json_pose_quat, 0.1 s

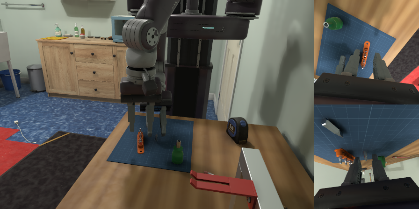R 460 -54 33, 74 20 -64, -26 97 0, 28. L 518 -86 79, 0 0 -100, 26 -97 0, 34. Camera 1005 37 353, -91 -15 -39, -18 98 3
{"right": {"position": [0.460, -0.054, 0.033], "rotation": [0.420, -0.119, 0.898, 0.053], "gripper": 0.028}, "left": {"position": [0.518, -0.086, 0.079], "rotation": [0.001, 0.991, 0.132, 0.000], "gripper": 0.034}}

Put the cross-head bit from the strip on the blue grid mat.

{"right": {"rotation": [0.420, -0.120, 0.898, 0.054]}}
